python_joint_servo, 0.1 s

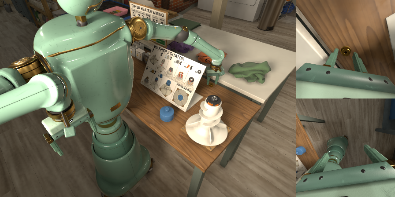R joints 112 64 -90 138 -112 117 -145, 309 -242 369, 0 0 -100, 0 -100 0, 110. L joints 28 72 -56 43 121 -66 -66, 289 703 30, 1 -1 -100, -70 -71 0, 46. Torso joints 377. Base. Camera 723 -303 850, -54 49 -68, 70 71 -5
right.servo_j([1.954, 1.126, -1.563, 2.413, -1.962, 2.036, -2.523])
right.gripper.move(0.110)
left.servo_j([0.492, 1.255, -0.982, 0.749, 2.119, -1.145, -1.155])
left.gripper.move(0.046)
torso.move(0.377)
base.move(0.000, 0.000, 0.000)

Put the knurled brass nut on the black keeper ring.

left.servo_j([0.496, 1.211, -0.974, 0.684, 2.115, -1.138, -1.195])
